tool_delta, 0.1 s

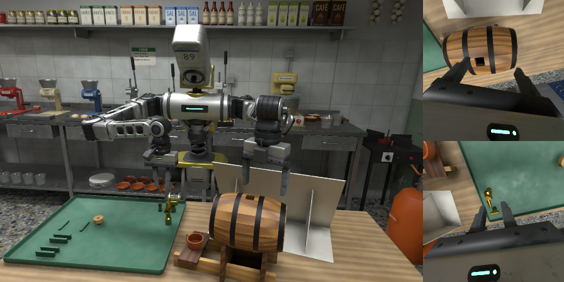R -172 434 883, -1 100 -2, -99 0 13, 32. L 146 321 656, 1 100 -1, 82 -1 -57, 98. Base. Camera 1403, 0 29 96, 100 -2 0

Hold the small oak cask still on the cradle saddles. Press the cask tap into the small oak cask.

R500485517501498498500 L505514499500500475500 B500500500
